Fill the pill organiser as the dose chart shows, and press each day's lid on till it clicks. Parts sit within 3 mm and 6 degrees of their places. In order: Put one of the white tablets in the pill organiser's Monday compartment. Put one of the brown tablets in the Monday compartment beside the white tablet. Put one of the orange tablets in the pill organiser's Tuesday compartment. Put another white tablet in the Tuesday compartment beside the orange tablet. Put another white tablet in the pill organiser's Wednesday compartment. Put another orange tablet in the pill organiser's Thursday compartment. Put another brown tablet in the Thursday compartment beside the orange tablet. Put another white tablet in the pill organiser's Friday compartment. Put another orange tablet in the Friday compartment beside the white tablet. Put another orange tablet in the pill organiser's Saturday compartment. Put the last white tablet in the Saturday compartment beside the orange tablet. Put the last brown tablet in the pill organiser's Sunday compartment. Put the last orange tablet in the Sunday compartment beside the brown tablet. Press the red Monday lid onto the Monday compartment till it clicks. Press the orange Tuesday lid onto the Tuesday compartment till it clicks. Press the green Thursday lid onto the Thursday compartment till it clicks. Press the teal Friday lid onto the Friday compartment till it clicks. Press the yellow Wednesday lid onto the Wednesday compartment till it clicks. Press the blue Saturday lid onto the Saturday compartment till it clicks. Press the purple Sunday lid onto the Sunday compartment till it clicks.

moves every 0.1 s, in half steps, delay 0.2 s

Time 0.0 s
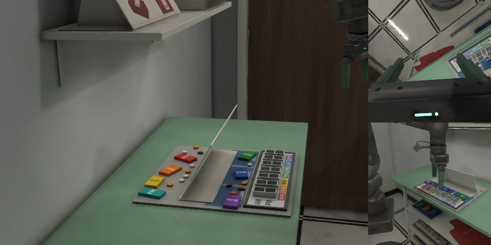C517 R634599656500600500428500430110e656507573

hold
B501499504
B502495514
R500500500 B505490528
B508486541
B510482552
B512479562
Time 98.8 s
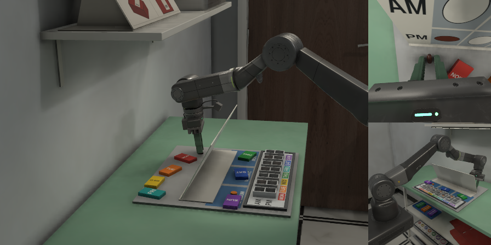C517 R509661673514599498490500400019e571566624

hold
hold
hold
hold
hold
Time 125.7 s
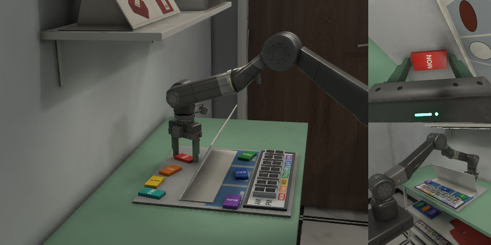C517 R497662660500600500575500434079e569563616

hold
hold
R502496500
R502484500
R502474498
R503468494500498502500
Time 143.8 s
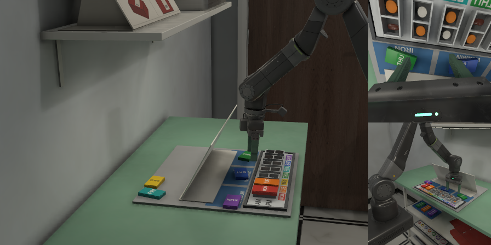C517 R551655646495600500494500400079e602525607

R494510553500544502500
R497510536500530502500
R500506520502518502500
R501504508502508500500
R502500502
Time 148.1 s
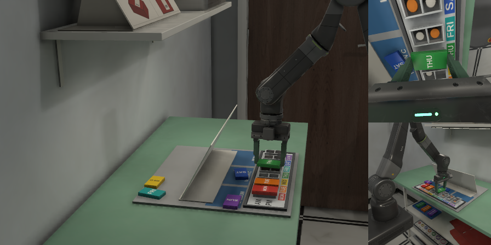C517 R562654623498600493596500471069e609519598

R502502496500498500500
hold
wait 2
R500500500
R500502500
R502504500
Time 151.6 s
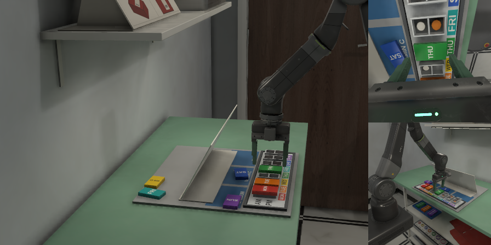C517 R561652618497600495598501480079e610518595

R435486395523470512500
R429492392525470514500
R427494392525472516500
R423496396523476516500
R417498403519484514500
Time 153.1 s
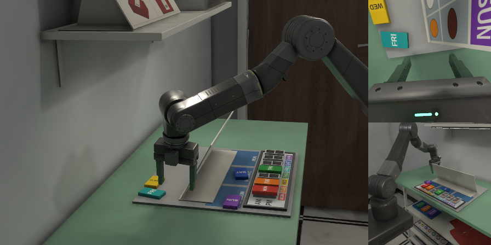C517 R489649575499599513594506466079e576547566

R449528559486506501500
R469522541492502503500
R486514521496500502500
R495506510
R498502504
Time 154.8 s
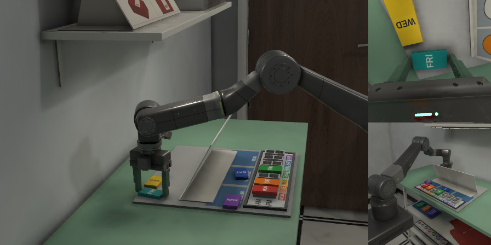C517 R473661590500600500590500457079e560571579

hold
hold
hold
R502496502
R502486502
R504474500
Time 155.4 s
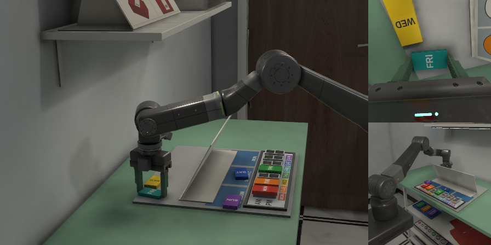C517 R473662590500600500590501457069e560570578

R509472491500498500500
R514474479502496500500
R528468457506492501500
R547460436512488505500
R566454424517482507500
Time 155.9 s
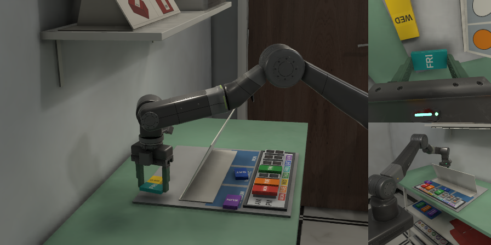C517 R475656587499600501591501459069e562566577

R582460425519474506500
R594472444519464508500
R601482465521458512500
R607494487521456514500
R608504501521454514500
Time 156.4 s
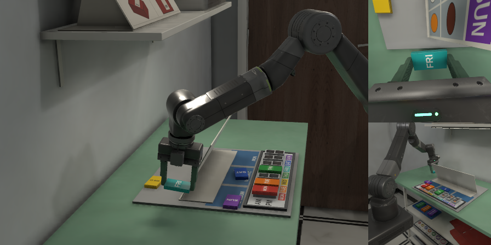C517 R496647569489598516598514484069e579544565

R610510521521458512500
R610514539517466511500
R606512561506480503500
R599508582496496496500
R589504599487510491500
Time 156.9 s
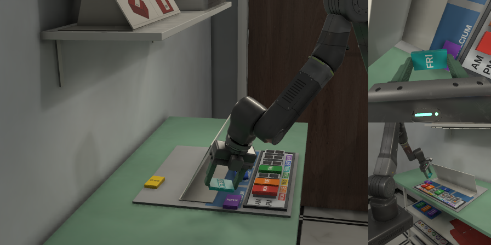C517 R522648572470592526594525521069e600526564

R581502605483518485500
R575500608483524483500
R572500610480526482500
R570502610480528482500
R568506611481530484500
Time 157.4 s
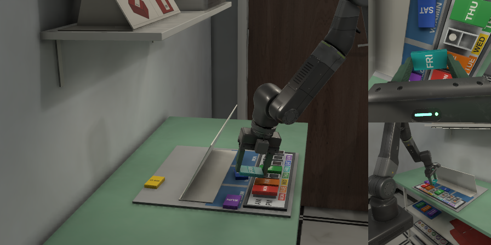C517 R547649601481597516598517508069e610518579

R563512605483528483500
R556516596485526485500
R544518570489520489500
R528516546493514493500
R516512523498508496500
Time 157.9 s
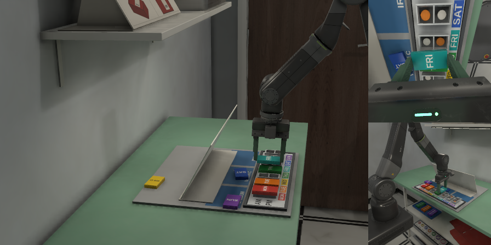C517 R563652629497600502598503481069e610518597

R507506509
hold
hold
R500500500
hold
hold
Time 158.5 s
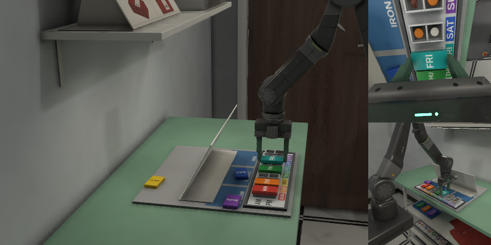C517 R566655634500600500597500477069e609520602

hold
R502500498
R502502498
R502504498
R502504498
R502506498
R502506500
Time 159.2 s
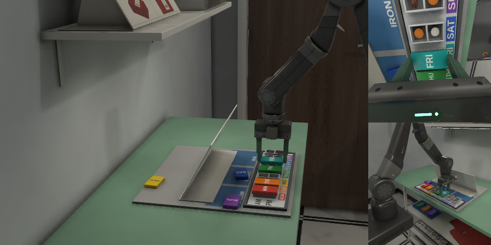C517 R566655634500600500597500477069e608520602

hold
hold
hold
R502508498
R500516498
R502516500
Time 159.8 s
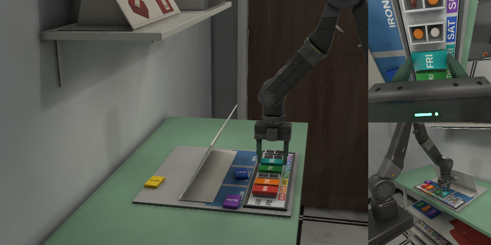C517 R566657634500600500597500477069e607521602

R502518500
hold
hold
R502510498
R502504498500500500510
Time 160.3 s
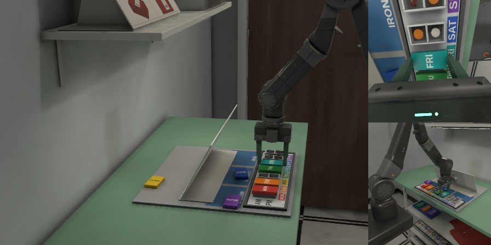C517 R566658634499600500597501477069e606522603

R502502498
hold
hold
hold
R502498500
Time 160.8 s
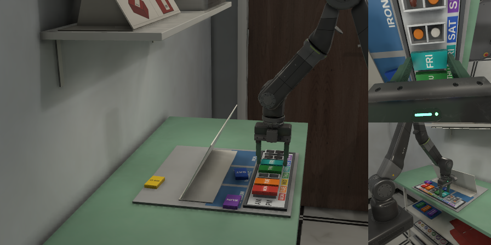C517 R566658634499600500597501477079e606521602

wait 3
R502482500
R500466498
R496462496500506502500
R490464495500514502500
R475444490499530506500
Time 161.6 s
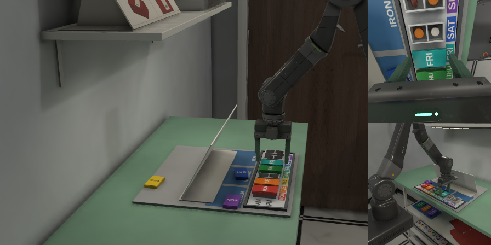C517 R566654634499600500597501477079e609520602

R460422483499548510500
R448404476497562514500
R437398473495570516500
R427398472494576519500
R417408473491578517500
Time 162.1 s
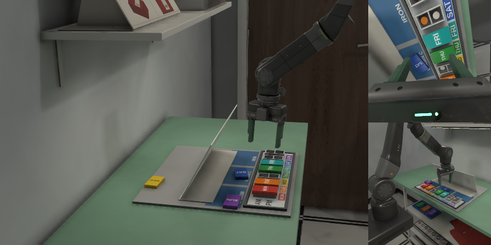C517 R557637630492600500583507445079e619514596

R404426476489574511500
R390448477489570507500
R384480478490564503500
R386508478490556501500
R390538479492544501500
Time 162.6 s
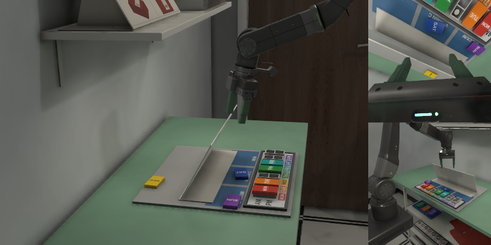C517 R532615623481598503527508404079e620514591

R398562479494534501500
R404578478496526496500
R408584478495520492500
R410586480495518488500
R412588481495516488500
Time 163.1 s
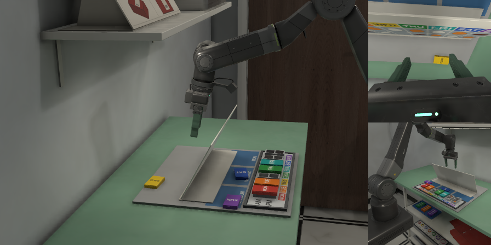C517 R503626617484599504487502401079e593529590

R418586481495514488500
R428580482495514488500
R447564488497510492500
R467546493498506496500
R484524495500504498500
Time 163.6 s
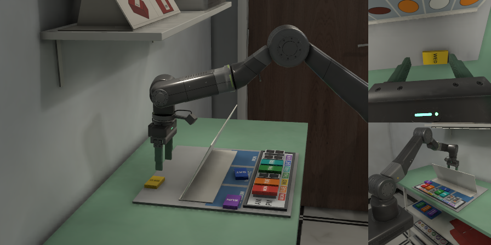C517 R479649611497600501472500404079e566559589

R494510499
R498502500
hold
hold
R502510500
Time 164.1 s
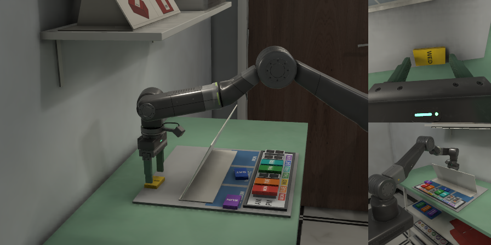C517 R474657610500600501469501405079e560570589

R500518500
R500520500
R502516500
R504510500
R502504500498500500481
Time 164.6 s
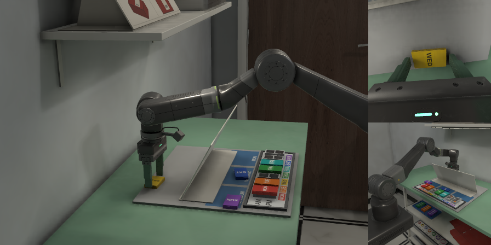C517 R474660610500600501469501405079e560572589

hold
hold
hold
R502496502
R502486502
R504474500
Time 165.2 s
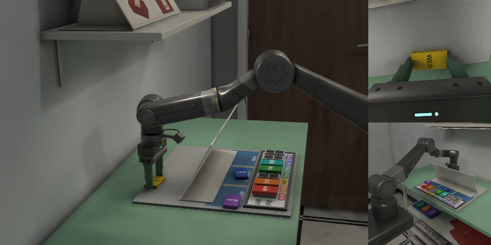C517 R474662610500600500469500405069e559572589

R510468499502502502500
R518464500502506504500
R534446499503512510500
R552424500503518514500
R570406498504522518500
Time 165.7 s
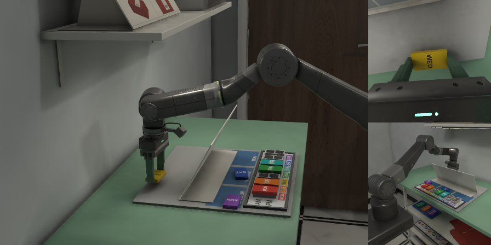C517 R475657610499600501468500405069e562566589

R578400499504526518500
R582400499502528518500
R584404499501530516500
R590406498499532512500
R594414496497534508500
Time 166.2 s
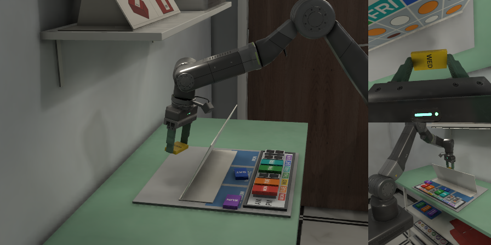C517 R493632610483598505448496415069e585535587

R602436495494538503500
R608464495492544499500
R614498494488550499500
R618526492486554499500
R610556495486556495500
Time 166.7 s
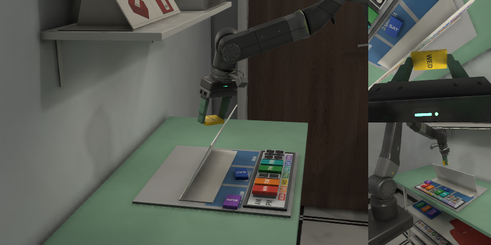C517 R517613609478597509425489434069e614516585

R596580496485556491500
R580598499487554487500
R568604500487552485500
R558604501489548485500
R551596504493542487500
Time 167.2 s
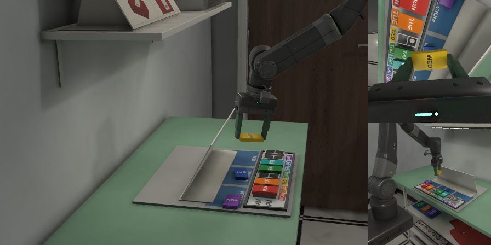C517 R547629608488599505402489487069e623512586

R538576503495532490500
R526554500496520494500
R514530499498510498500
R506514499500504500500
R504504500
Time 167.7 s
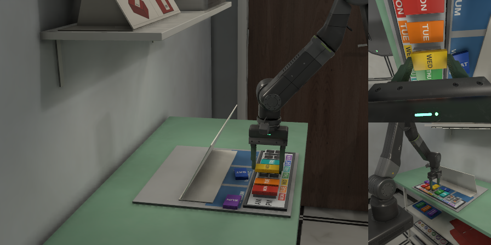C517 R559653609500600500402500521069e609518588

hold
hold
R502500500
R502502500
R502504500
R502504500
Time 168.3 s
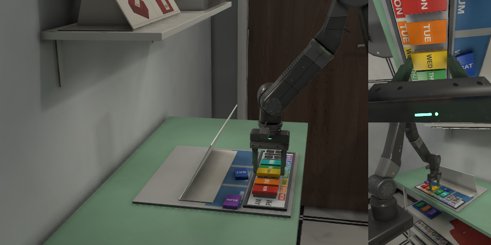C517 R560655609500600500403500523069e607519588

R502506500
R502506500
hold
hold
hold
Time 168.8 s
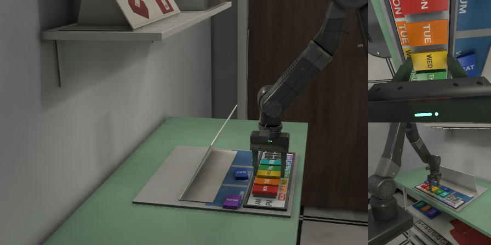C517 R560657609500600500403500523069e606520588

R502508500
R500516500
R500516500
R502518500500500500500
hold
hold
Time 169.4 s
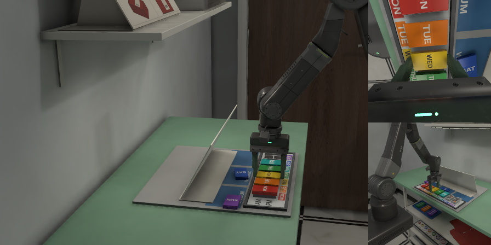C517 R560658609500600500403500523069e605521588

R502510500
R502502500500500500510
hold
hold
hold
hold
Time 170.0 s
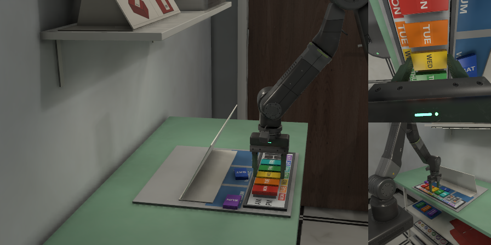C517 R560658609500600500403500523069e605521588

hold
R502498500
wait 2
R502482500
R500468500
R498472502500492500500
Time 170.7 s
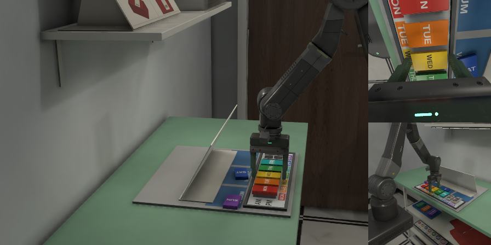C517 R560658609500600500403500523079e605521588

R496486504502484500500
R491492509502470500500
R485494513502456500500
R479496518502444500500
R477496518502438500500
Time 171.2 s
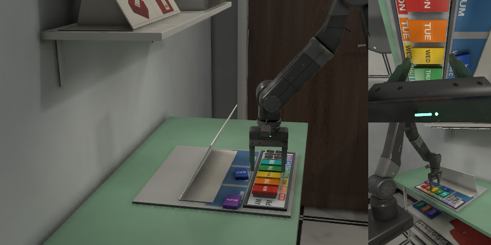C517 R559653610500600501401500511079e608519588

R477496518502436500500
R479498518502436502500
R477500518502436502500
R479502518502436502500
R477504518502436502500
